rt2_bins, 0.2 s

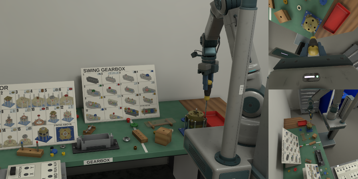R 414 13 268, -7 -4 -100, 55 -84 0, 31. Base. Camera -1018 715 846, 91 -21 -36, -22 -97 2

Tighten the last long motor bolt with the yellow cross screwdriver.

0 128 127 128 127 127 38 204 128 128 128
